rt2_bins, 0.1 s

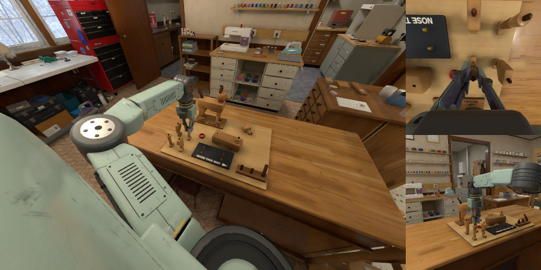R 628 409 91, 0 0 -100, -19 98 0, 15. Base. Head 34 45. Camera 224 45 581, 59 39 -71, 56 -83 0

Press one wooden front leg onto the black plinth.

0 128 128 132 128 128 128 255 128 128 128 128 128
